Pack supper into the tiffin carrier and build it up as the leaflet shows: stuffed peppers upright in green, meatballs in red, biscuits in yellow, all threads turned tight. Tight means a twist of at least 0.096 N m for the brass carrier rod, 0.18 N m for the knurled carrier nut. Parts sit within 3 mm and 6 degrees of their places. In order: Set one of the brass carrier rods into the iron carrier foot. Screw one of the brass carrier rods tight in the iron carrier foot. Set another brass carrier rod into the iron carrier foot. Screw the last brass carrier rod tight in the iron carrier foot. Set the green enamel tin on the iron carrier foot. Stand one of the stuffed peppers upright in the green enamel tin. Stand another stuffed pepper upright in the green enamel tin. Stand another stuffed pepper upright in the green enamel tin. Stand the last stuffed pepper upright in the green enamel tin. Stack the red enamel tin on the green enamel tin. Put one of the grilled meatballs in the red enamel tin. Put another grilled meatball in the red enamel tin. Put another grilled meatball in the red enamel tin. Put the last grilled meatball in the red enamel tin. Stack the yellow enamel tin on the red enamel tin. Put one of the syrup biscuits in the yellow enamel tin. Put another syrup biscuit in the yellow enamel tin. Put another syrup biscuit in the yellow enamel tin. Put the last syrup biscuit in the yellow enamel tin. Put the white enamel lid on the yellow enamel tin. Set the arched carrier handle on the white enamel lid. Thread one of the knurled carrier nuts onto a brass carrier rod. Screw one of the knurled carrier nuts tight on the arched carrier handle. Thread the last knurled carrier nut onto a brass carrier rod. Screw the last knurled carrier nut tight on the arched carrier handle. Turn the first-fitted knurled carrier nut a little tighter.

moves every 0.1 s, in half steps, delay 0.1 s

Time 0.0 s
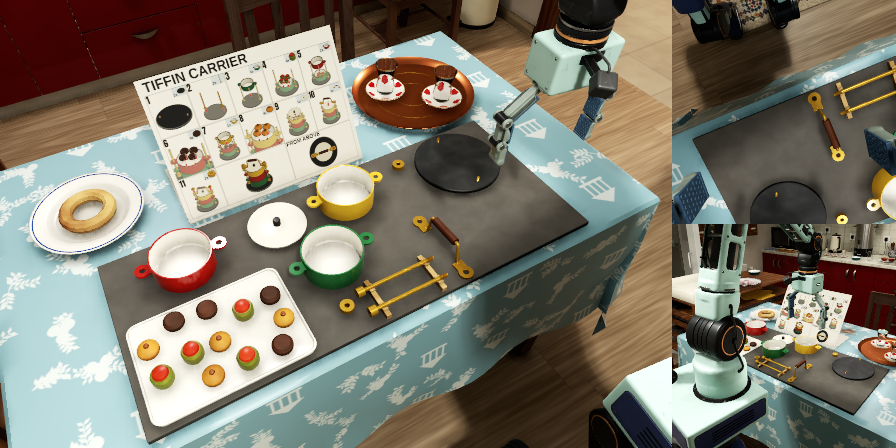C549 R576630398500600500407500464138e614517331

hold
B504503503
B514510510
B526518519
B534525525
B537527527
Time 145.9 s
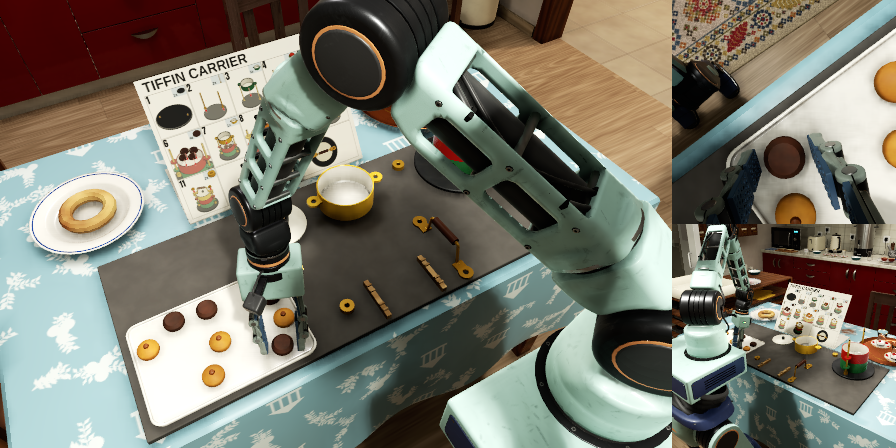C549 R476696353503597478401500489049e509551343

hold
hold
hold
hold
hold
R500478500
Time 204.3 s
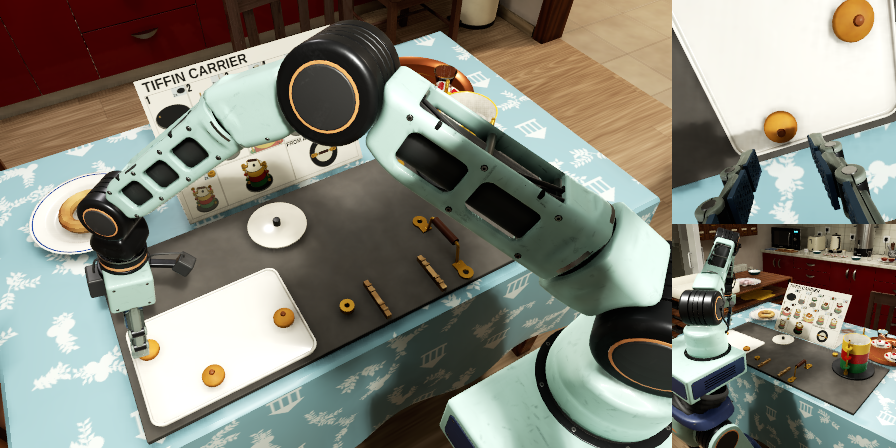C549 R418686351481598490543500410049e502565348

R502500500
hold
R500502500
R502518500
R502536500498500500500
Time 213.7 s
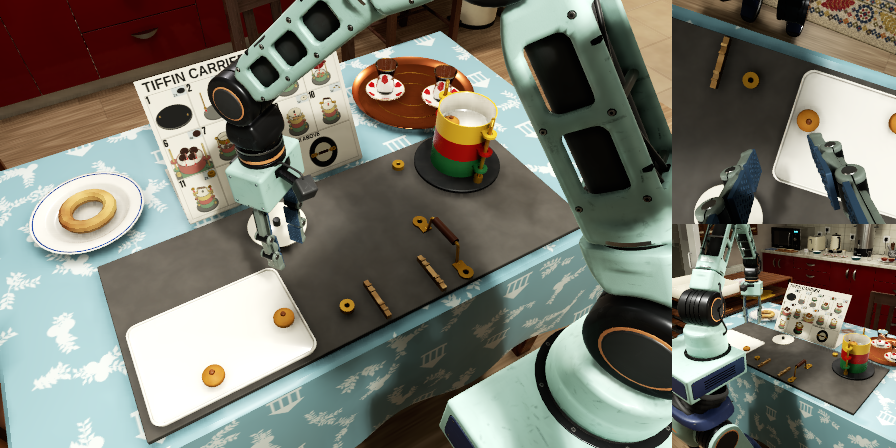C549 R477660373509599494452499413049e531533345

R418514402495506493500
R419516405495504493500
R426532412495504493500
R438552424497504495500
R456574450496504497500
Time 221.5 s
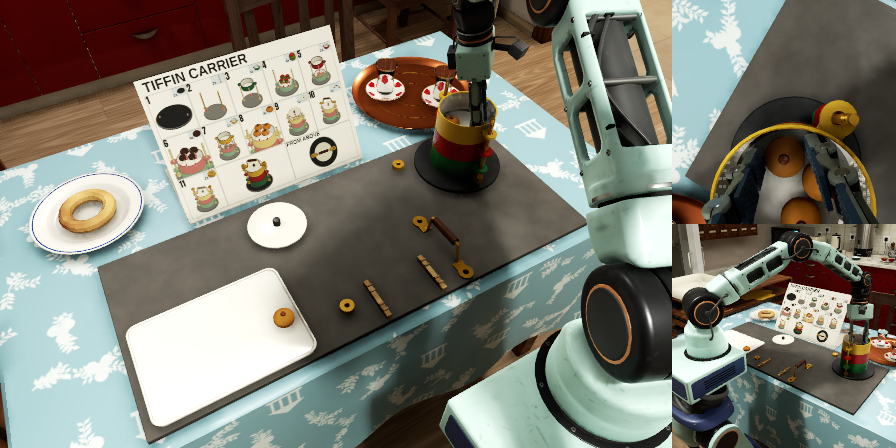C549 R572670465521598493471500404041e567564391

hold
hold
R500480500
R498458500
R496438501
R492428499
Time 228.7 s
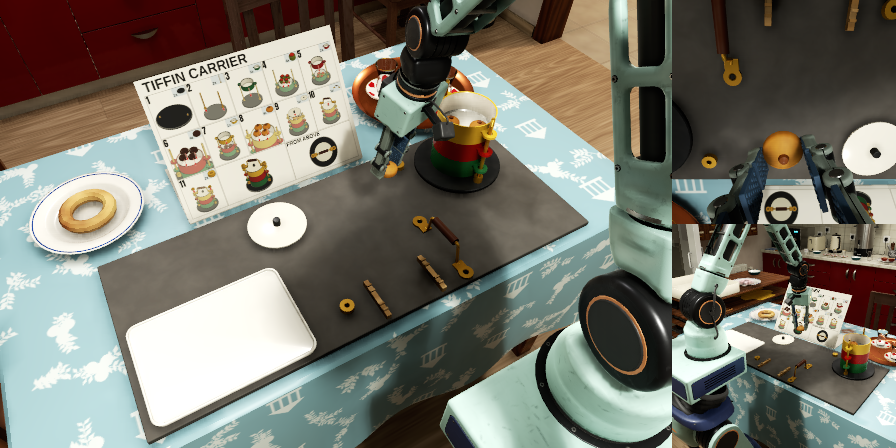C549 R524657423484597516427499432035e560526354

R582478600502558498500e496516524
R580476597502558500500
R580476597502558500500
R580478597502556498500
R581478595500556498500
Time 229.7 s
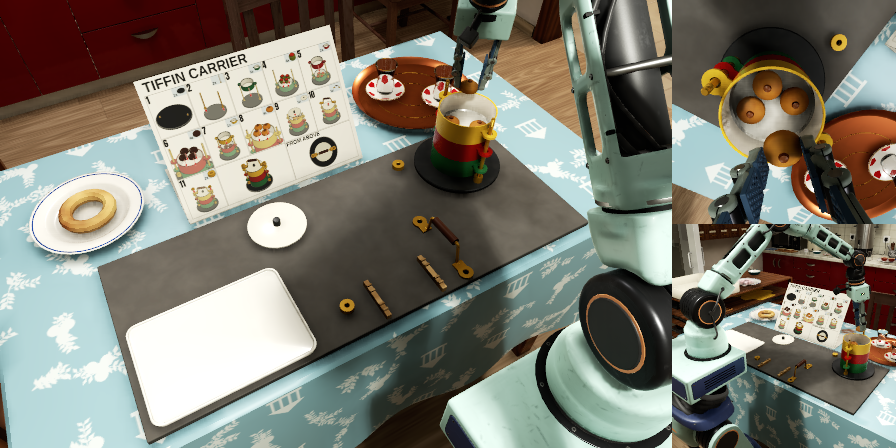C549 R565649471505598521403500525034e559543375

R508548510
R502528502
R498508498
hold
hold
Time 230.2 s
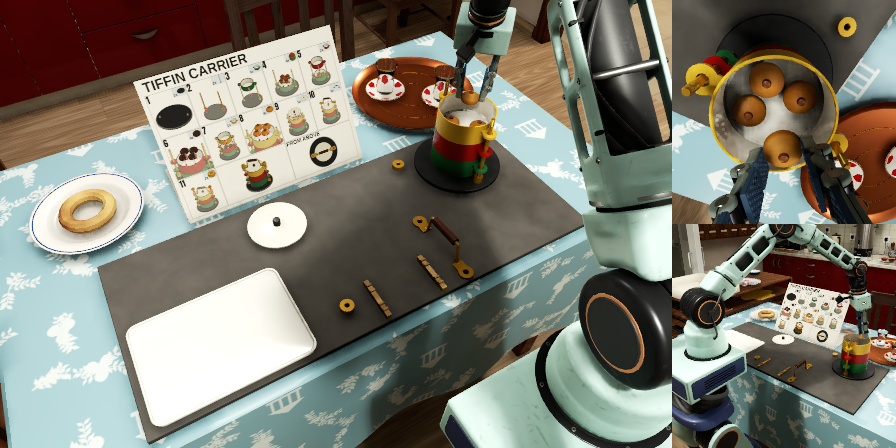C549 R567657473507597521404500529034e558549380

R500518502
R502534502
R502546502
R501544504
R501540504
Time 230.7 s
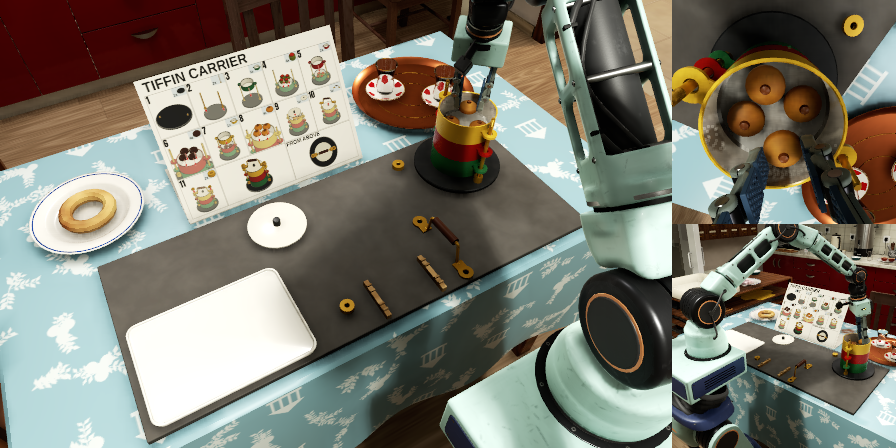C549 R567664474507597521404501529034e558551382

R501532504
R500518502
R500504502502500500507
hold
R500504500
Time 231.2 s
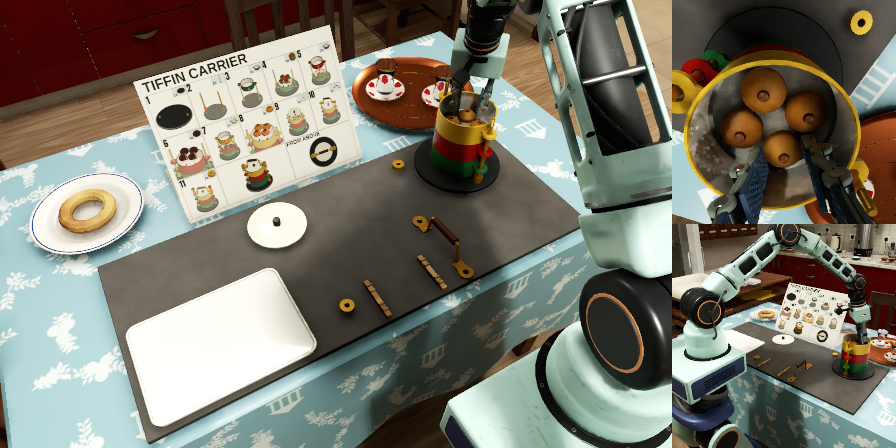C549 R568670474507597522404500529038e558555384

hold
hold
hold
hold
R498480498
R498456498
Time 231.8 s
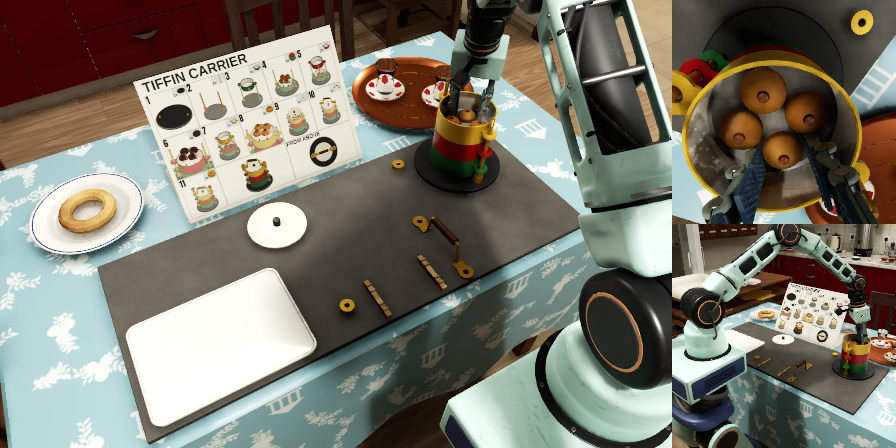C549 R568670474507597522404500529041e558555384

R499436496
R495428493
R482432487498496500500
R465444478496492499495
R441470465494486499500
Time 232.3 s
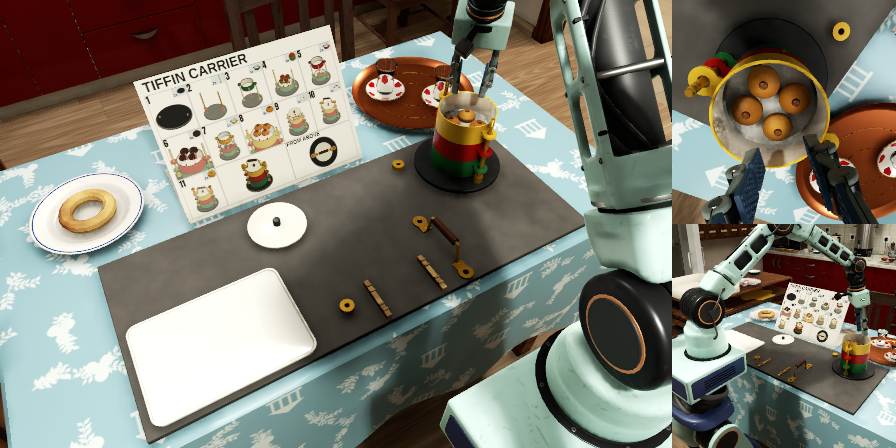C549 R565652472506597522404500527041e558546378

R418492455494482499500
R402510446492478499500
R392516443492476499500
R391518440492476501500
R391516440492474501500
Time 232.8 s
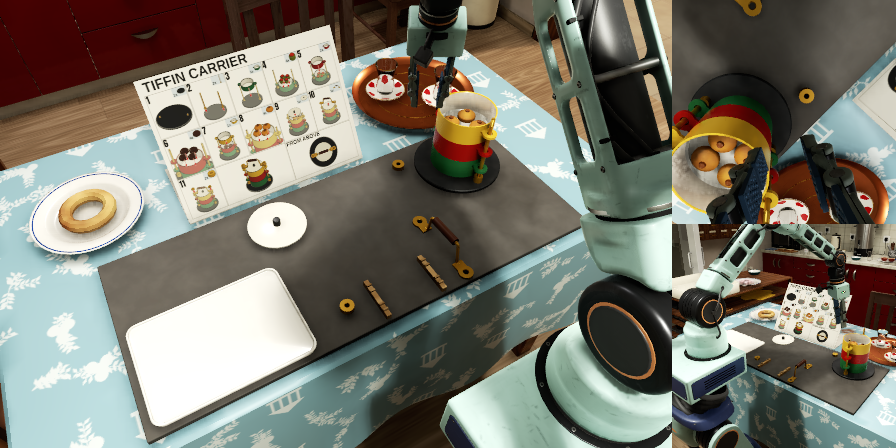C549 R540652459503599517400502507036e550541371

R393516441492474499500
R391520440492476499500
R389520440492476501500
R391518440492474501500
R393516441492474499500
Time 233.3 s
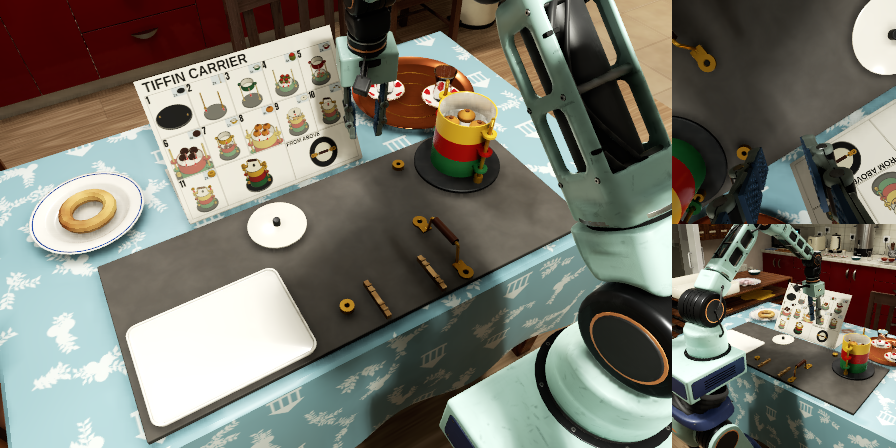C549 R509657443501599510401502483036e539542366

R393518441492476499500
R391520440492476501500
R394524443492476501500
R405538449494478499500
R418556455494482501500
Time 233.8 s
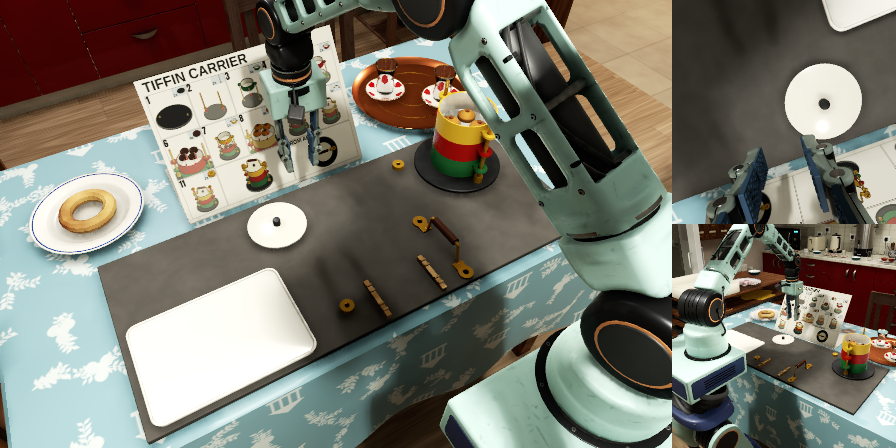C549 R482662429500600503407501463036e527549364

R443578468496486501500
R467588482498492502500
R483576493
R494554499
R500528500
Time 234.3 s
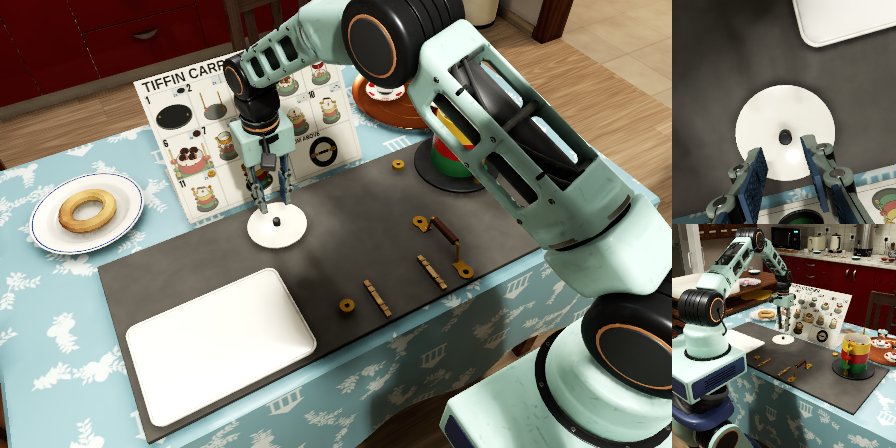C549 R468683421500600500412500453036e517563367

R502510500
hold
R502498500500498500500
hold
hold
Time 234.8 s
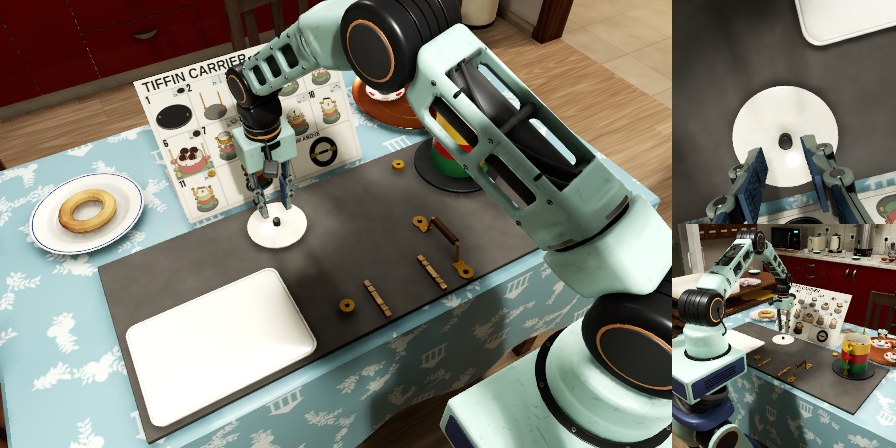C549 R468685421500600500412500452036e517565367

R498518500
R496538501
R496548501
R498540502
R500522500
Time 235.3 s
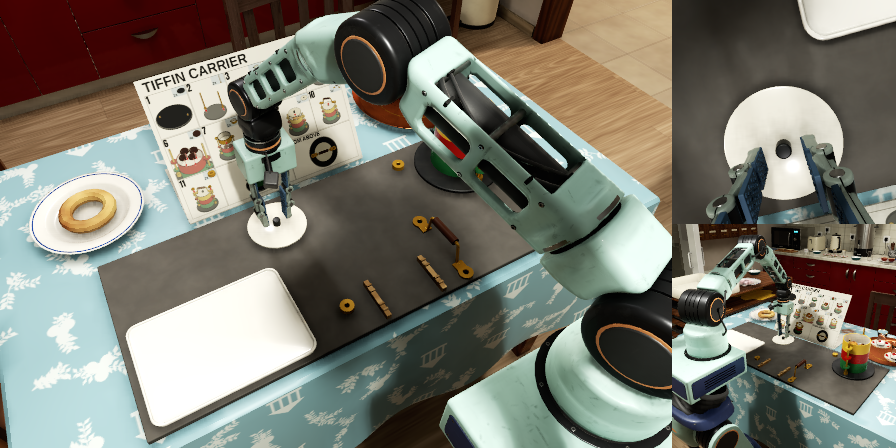C549 R467693421500600500412500452036e515570369

R500506500
hold
R500500498500502500464
R500500500
hold
hold
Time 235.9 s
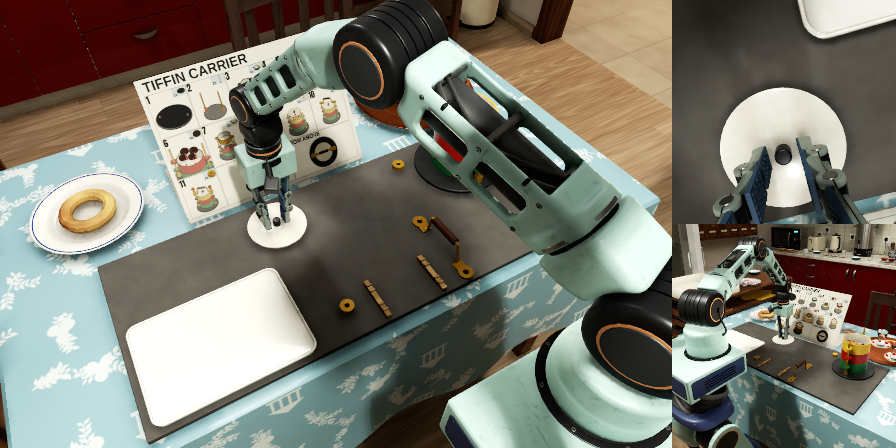C549 R467695421500600500412500453022e515571369

hold
hold
hold
hold
R500478500
R502452500
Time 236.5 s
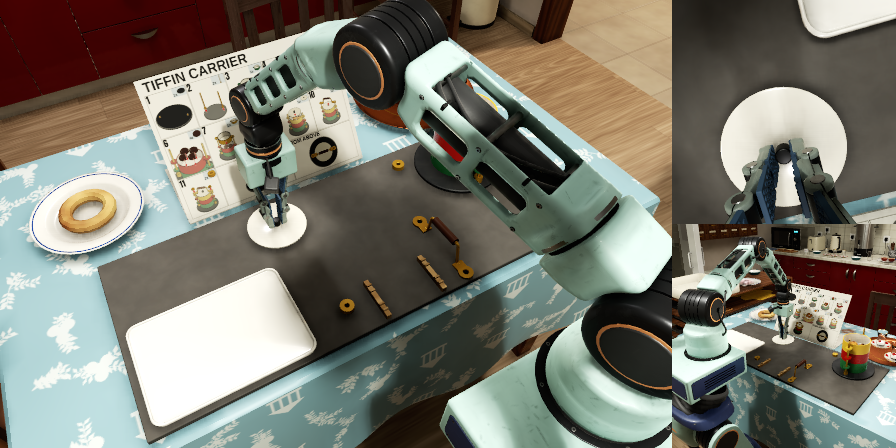C549 R467694421500600500412500453014e515571369

R511422504500504500500
R527406511500512500500
R547408522500522500500
R567418534498530500500
R588434544498540500500
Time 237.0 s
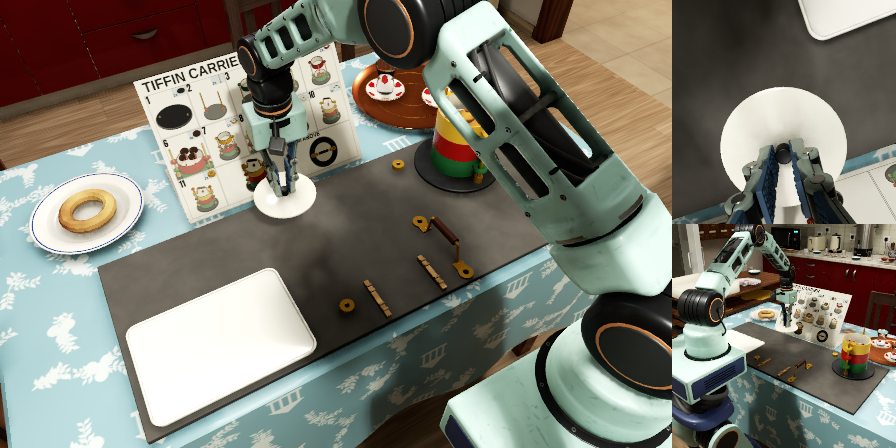C549 R475672425499600501407500464014e521557366

R603450552498548500500
R610458554500550500500e540470505
R610462554500550498500
R606462553500550498500
R608462553500552500500
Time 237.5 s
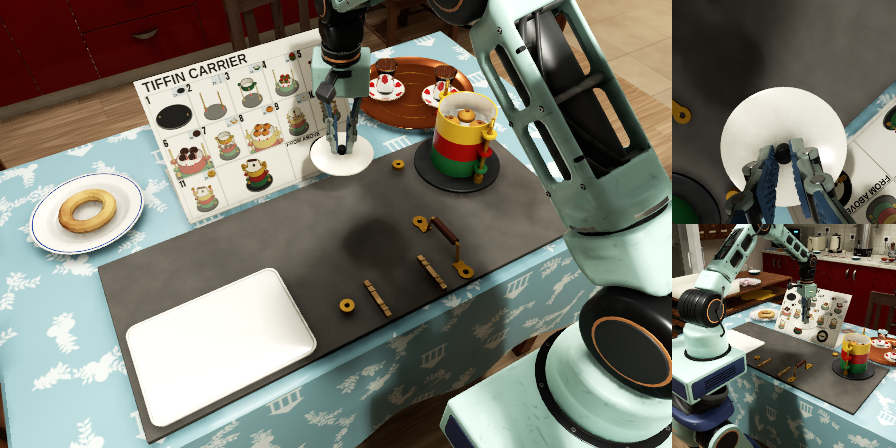C549 R501660437499600500400499504014e533547367

R610462554500550500500
R610462554500550500500
R608464553500550500500
R608464553500550498500
R610462554500550498500
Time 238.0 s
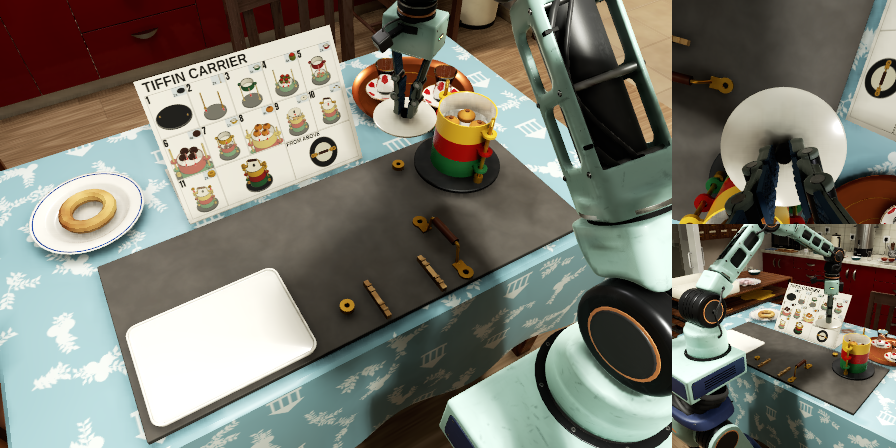C549 R532650451499600500414499551014e545544371

R606464553500550500500
R601470550500546500500
R590482544500542500500
R564508531500530500500
R539536521500518498500
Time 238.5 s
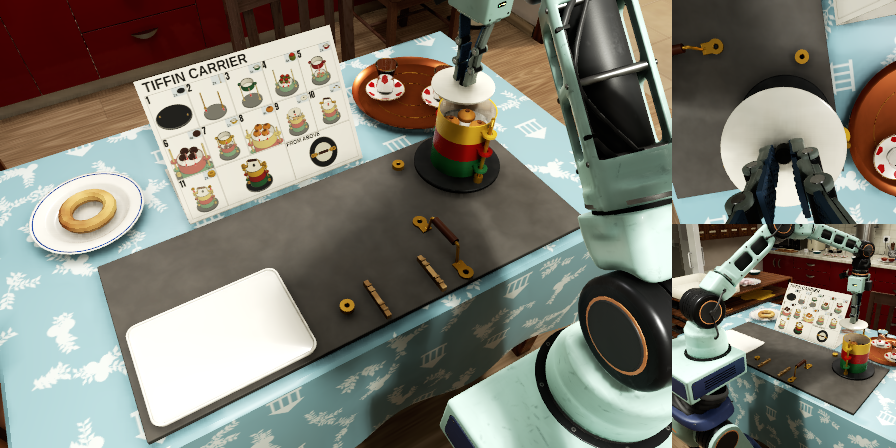C549 R562642465499600500447500585014e556549380

R520550512
R506548503502502500500
R500528498
hold
hold
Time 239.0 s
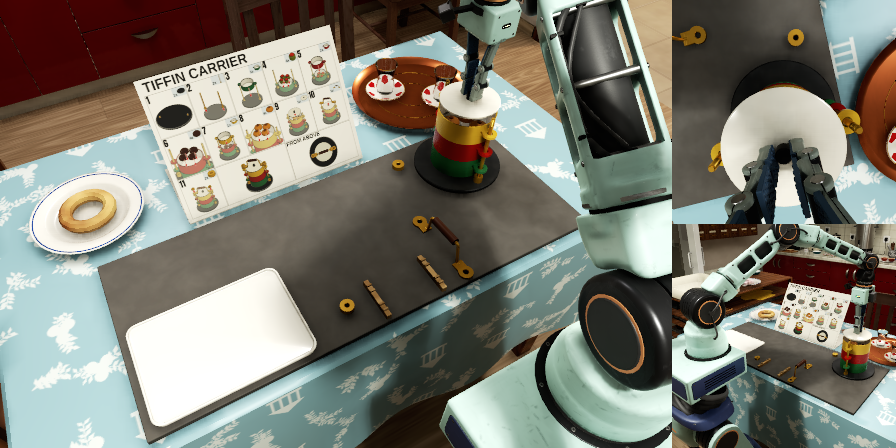C549 R566652467500600500452500588014e557555384

hold
R500514500
R500528500
R500528500
R500520500
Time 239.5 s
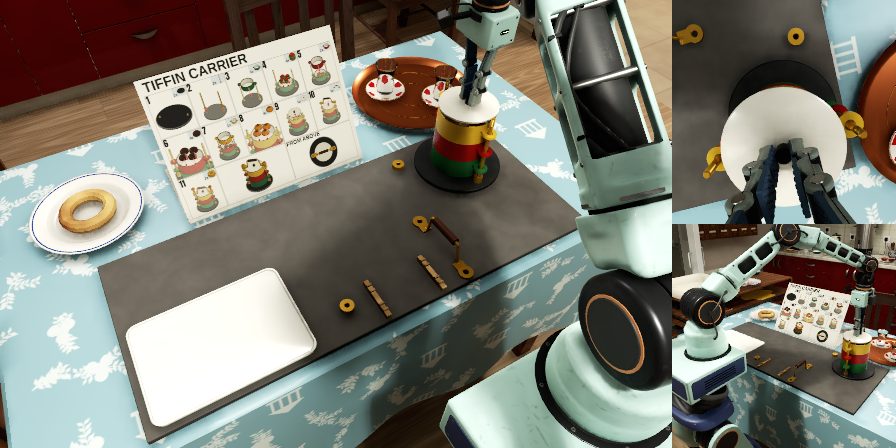C549 R566656467500600500452500588014e557556384

R496510501
hold
R500502498
R507502497
hold
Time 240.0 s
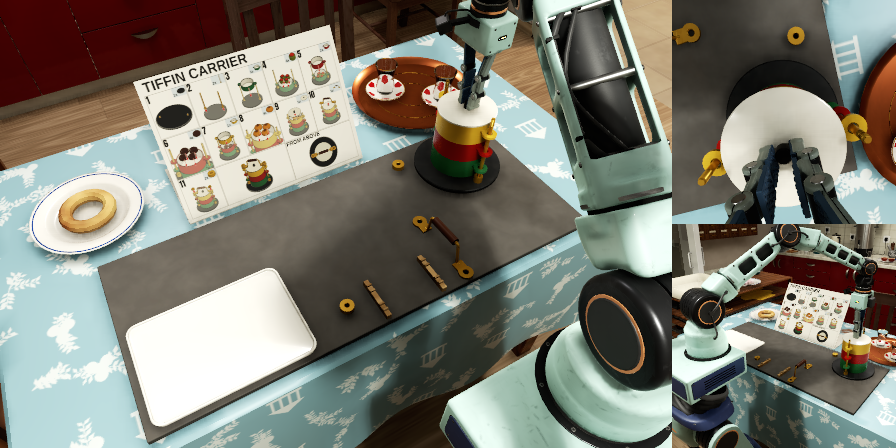C549 R565657467500600500452500588014e557557385

R500502500
R496502497
R497502495
R498502502
R501502508
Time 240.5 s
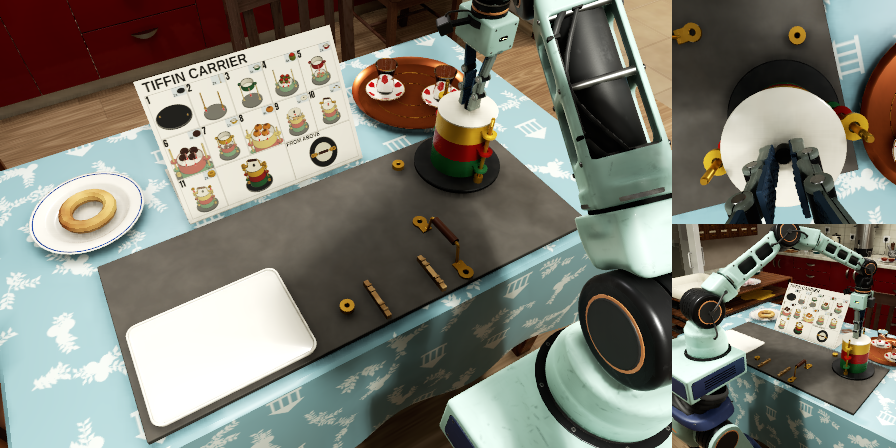C549 R566657467500600500452500588014e557556385

R501502506
R500502498500500500515
hold
hold
hold
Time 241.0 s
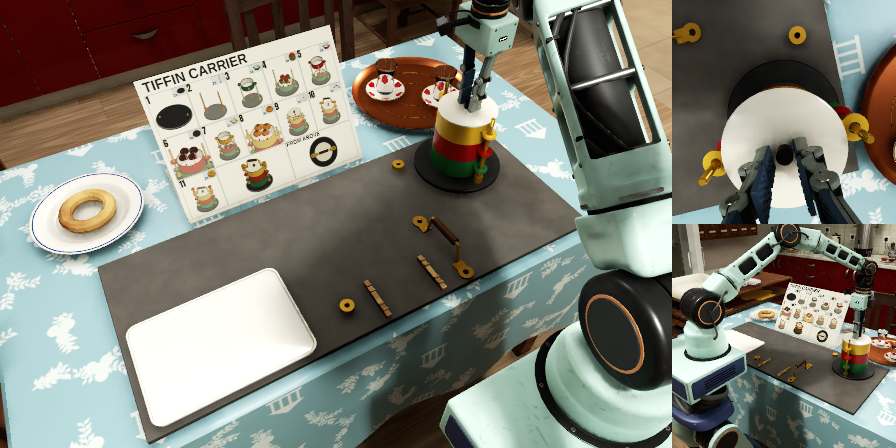C549 R566658467500600500452500588027e557557385

hold
hold
R500476500
R498452498
R492438486500492500500
R481440470498482500510
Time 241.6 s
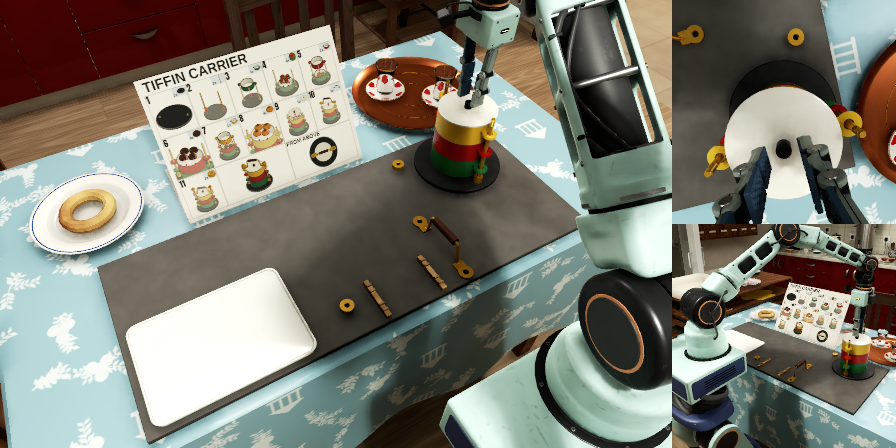C549 R565652467500600500452500588029e557555384

R465462445494468501500
R451490420492454501500
R442506403492444501500
R434514391489438502500
R432518387489436502500
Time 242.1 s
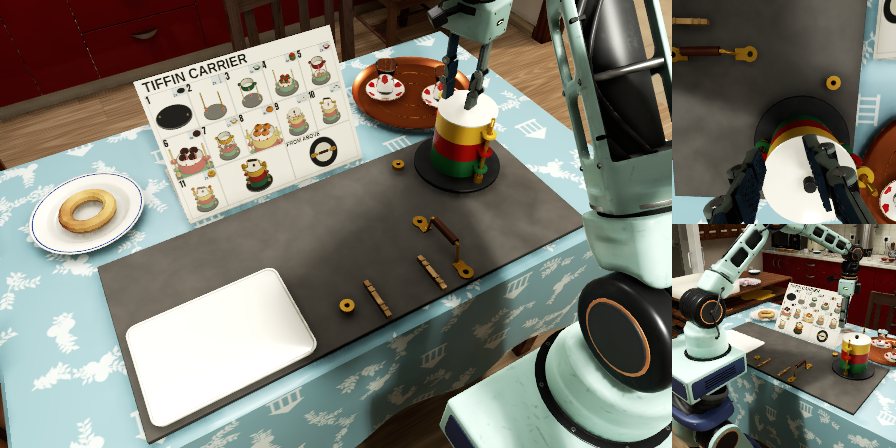C549 R555645450500600496425503566039e554541371

R432518389489434502500
R434516391489436502500
R432518389488434500500
R432518387488434500500
R432520389489436502500
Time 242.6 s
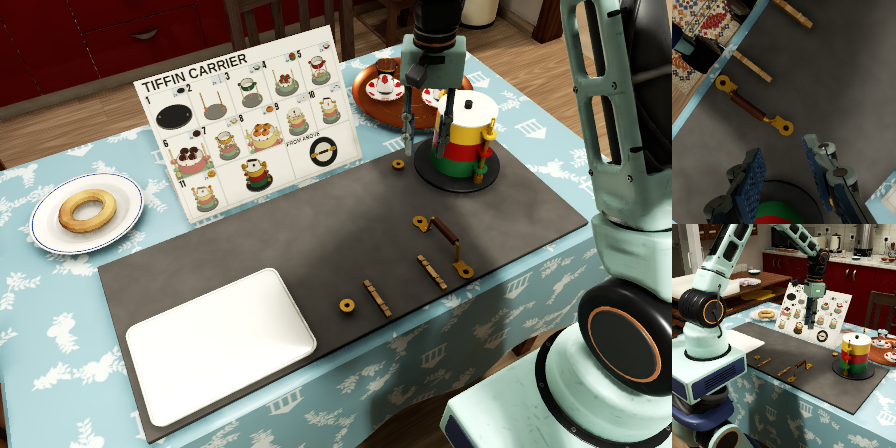C549 R535649420503599488401504509039e551531357

R437530396489440502500
R443544407489446502500
R454568427492456501500
R470582450494470501500
R484574475496486501500
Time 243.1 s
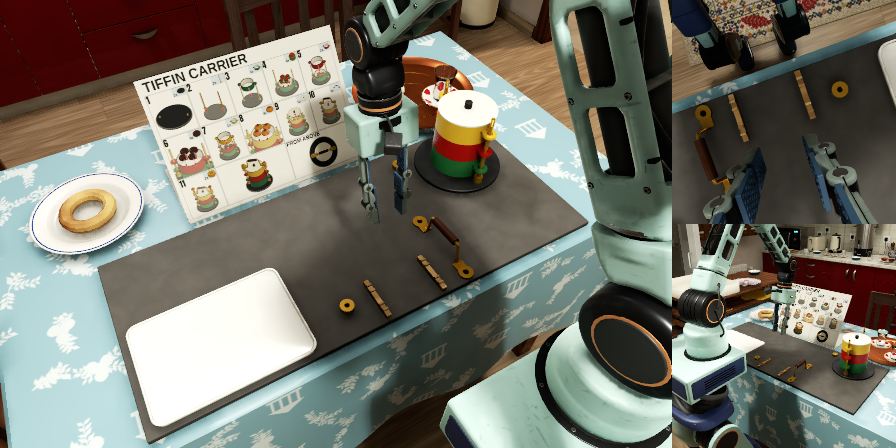C549 R519661393510598483410502456039e544530352

R495556493500496502500
R498530498
hold
R500500500
hold
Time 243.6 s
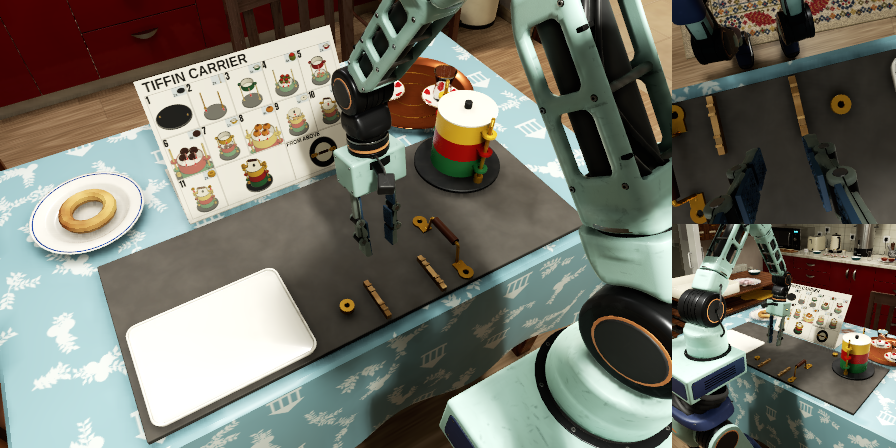C549 R516673390511598482413501450039e539535357

hold
B500497500
B500494500
B500493500
hold
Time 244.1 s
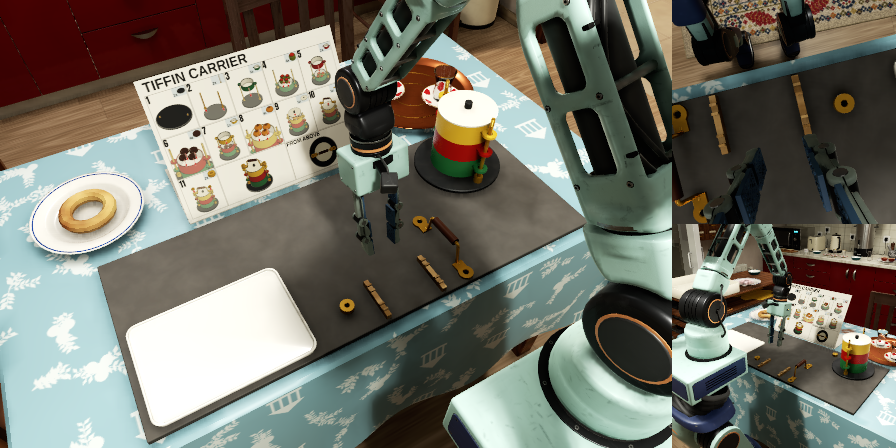C549 R518673391511598482413500450039e541535357

hold
B500499500
B500498500
B500497500
B500496500
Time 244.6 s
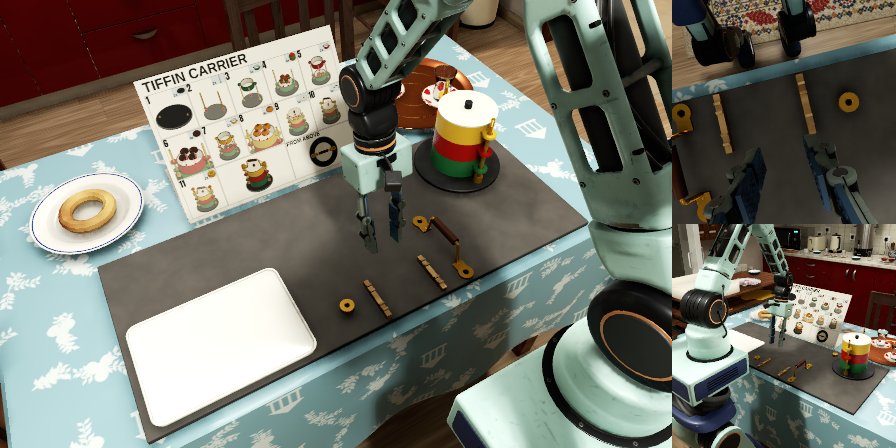C549 R519673391511598482413500450039e542535358

B500494500
B500494500
B500493500
B500493499
B500492499
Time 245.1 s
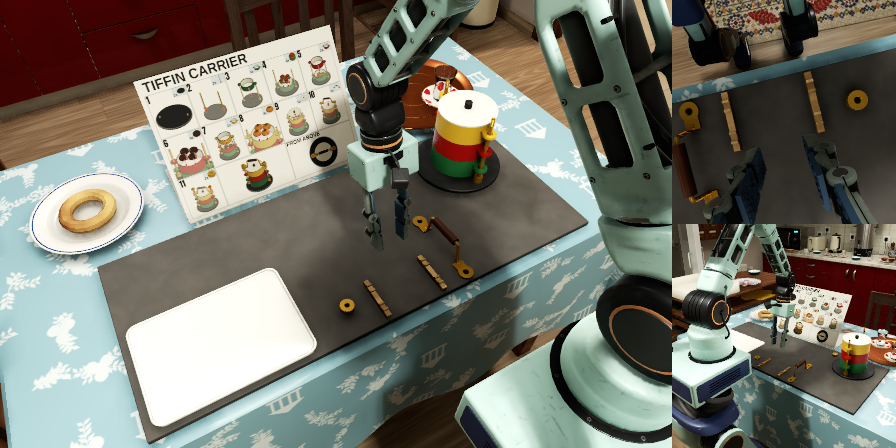C549 R522673393511598482413501450039e544535360

B500491500
B500491500
B500491500
B500490500
B500490500
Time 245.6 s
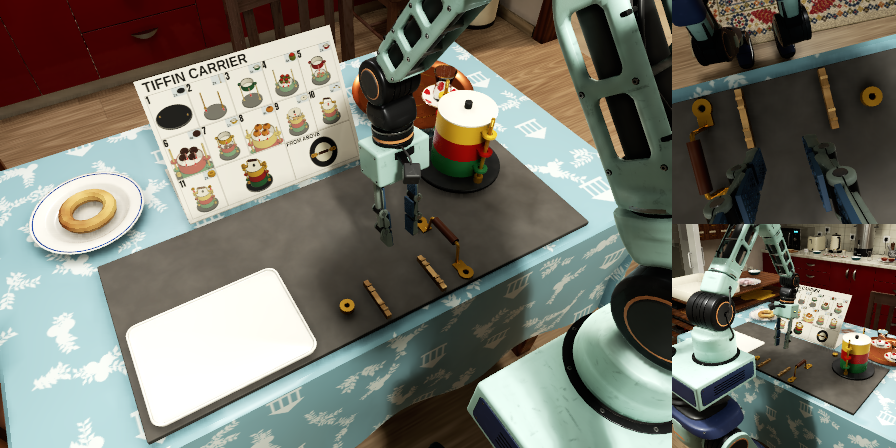C549 R526673395511598482413500450039e549535362

B500489500
B500489500
B500489500
B500490499
B500490499
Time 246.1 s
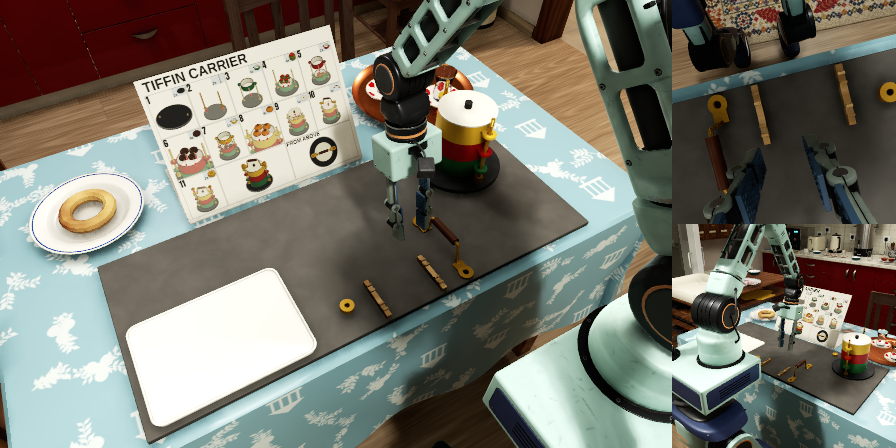C549 R532673398511598482413500450039e554535365

B500490500
B500490500
B500490500
B500491500
B500492500
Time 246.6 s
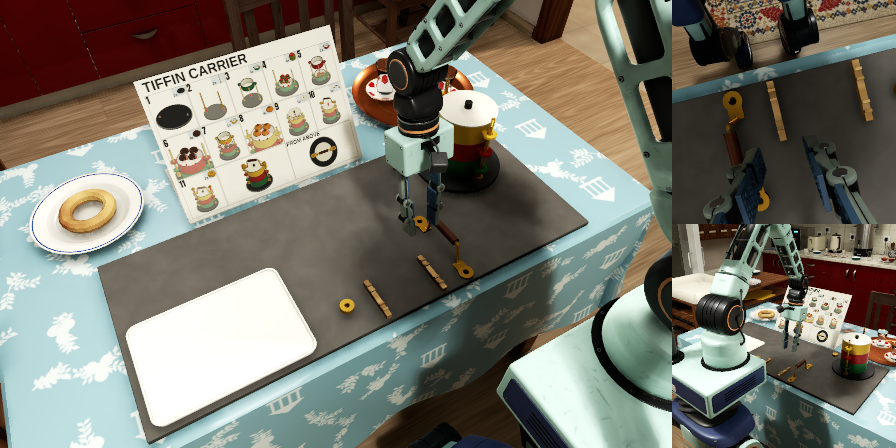C549 R537673401511598482413500450039e559535367

B500492500
B500492500
B500493500
B500494500
B500495500
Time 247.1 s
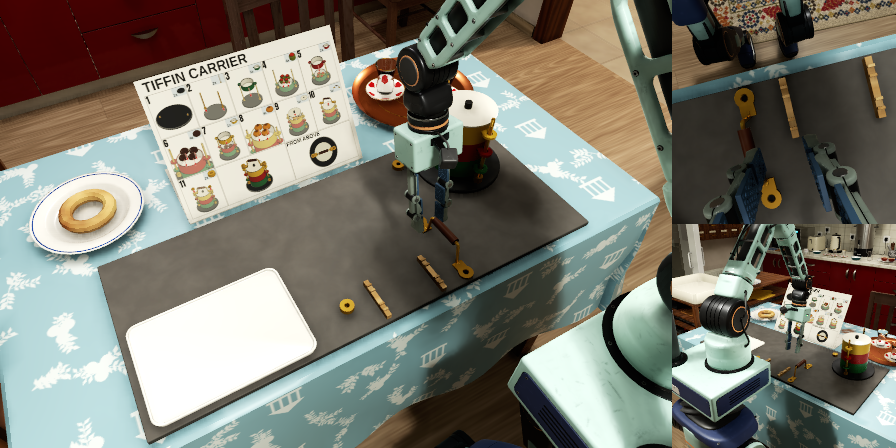C549 R540673403511598482413500450039e563535370

B500496499
B500496499
hold
B500498501
hold
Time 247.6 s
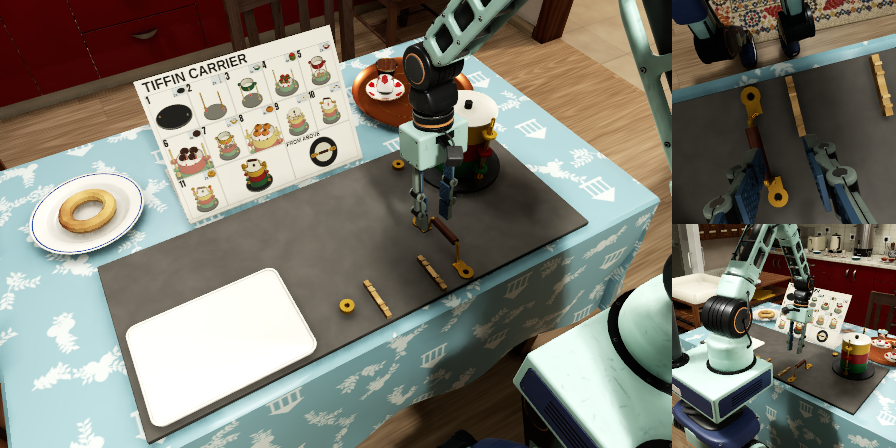C549 R542673404511598482413500450039e565535371

hold
hold
hold
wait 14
R500482500
R500460500
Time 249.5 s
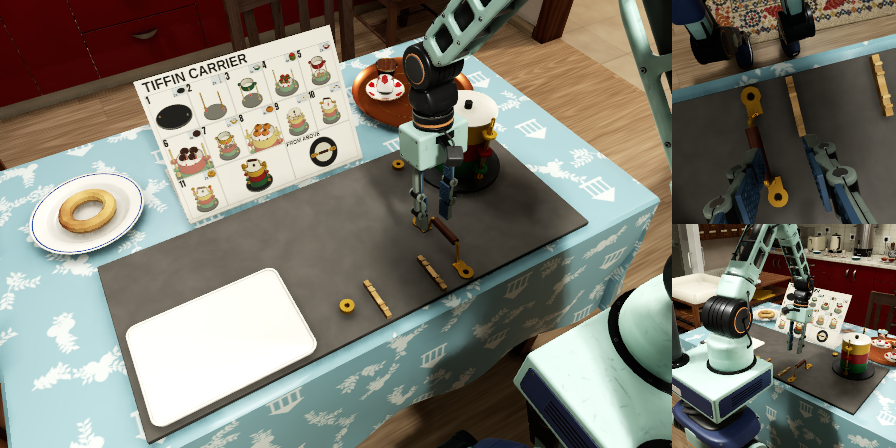C549 R542673404511598482413500450039e565535371

R500440498
R502430500
R509438506
R519460509
R530482515
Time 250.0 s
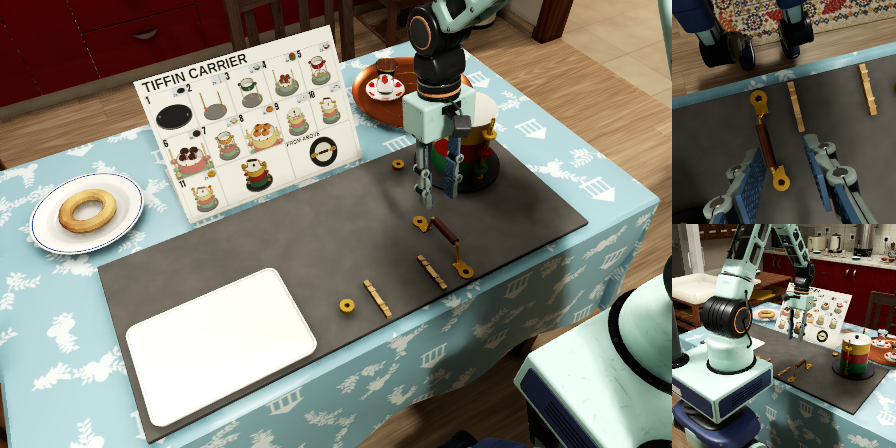C549 R542659404510598483413500450039e571528363

R535500518498498500500
R528526513
R513548506
R504570503
R500580502
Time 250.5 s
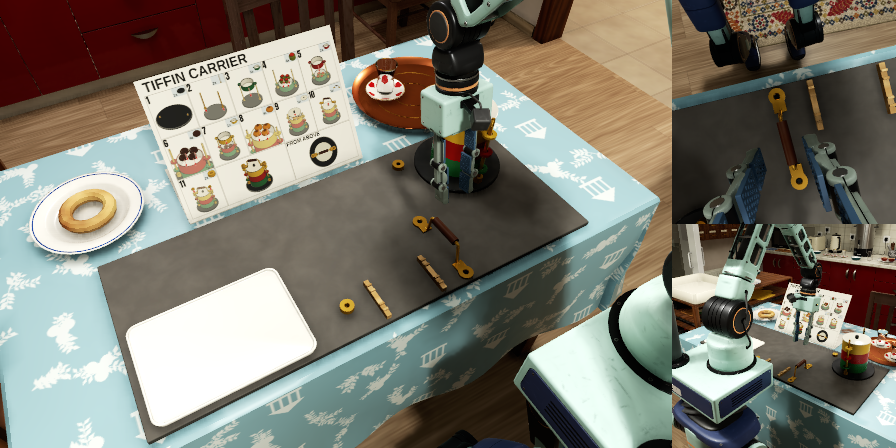C549 R550661407511598482414500450039e572529366

R500570500
R500548500
R500524500
hold
hold
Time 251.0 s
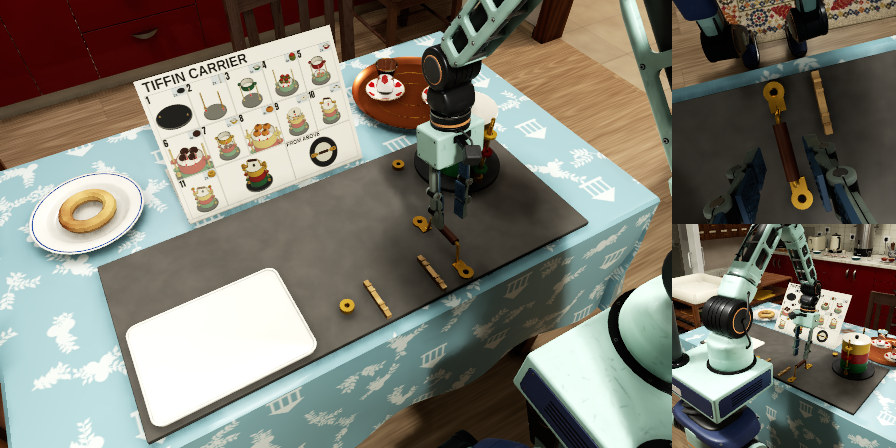C549 R550677407511598482414500450039e567537375

hold
R500512500
R500526502
R500536502
R500540502
